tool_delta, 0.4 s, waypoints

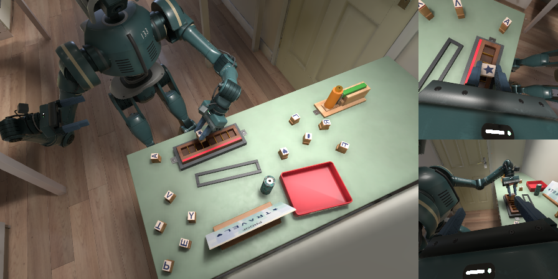R -464 605 470, 91 12 40, 42 -10 -90, 110. L -86 766 463, -55 78 -30, -48 0 88, 29. Base. Camera 884, -6 87 49, 100 7 0

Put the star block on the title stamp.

R500500500 L518497514493500510494
